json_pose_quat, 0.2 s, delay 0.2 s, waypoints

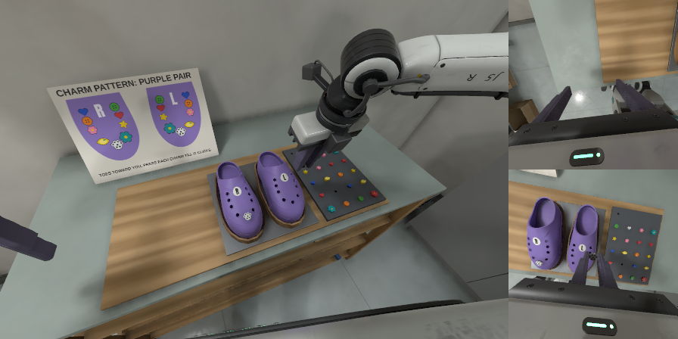R 446 -168 991, 26 5 -97, 23 -97 1, 20. L 271 369 1022, 0 0 -100, 22 -97 0, 110. Base. Head -7 49. Camera 147 -9 1334, 65 -8 -76, -12 -99 0
{"right": {"position": [0.446, -0.168, 0.991], "rotation": [0.011, -0.985, -0.113, -0.131], "gripper": 0.020}, "left": {"position": [0.271, 0.369, 1.022], "rotation": [0.000, 0.994, 0.112, 0.000], "gripper": 0.110}, "base": [0.000, 0.000, 0.000], "head": [-0.122, 0.859]}

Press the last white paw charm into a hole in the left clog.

{"right": {"position": [0.378, -0.150, 0.961], "rotation": [0.014, -0.980, -0.112, -0.166], "gripper": 0.019}, "left": {"position": [0.271, 0.369, 1.023], "rotation": [0.003, 0.994, 0.113, 0.000]}, "head": [-0.123, 0.859]}
